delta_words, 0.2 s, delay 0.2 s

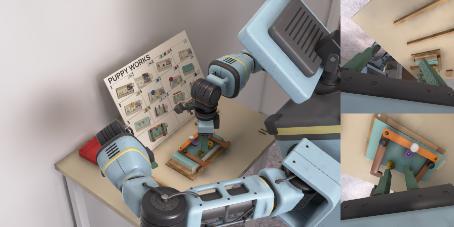R 100 988 1066, 1 100 0, 2 0 100, 29. L -53 954 879, 50 86 6, -14 1 99, 110. Base. Camera 1068, -1 63 78, 100 1 0

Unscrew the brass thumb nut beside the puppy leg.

R left 6 near 8 cw 49 open 3 L right 0 B500500500
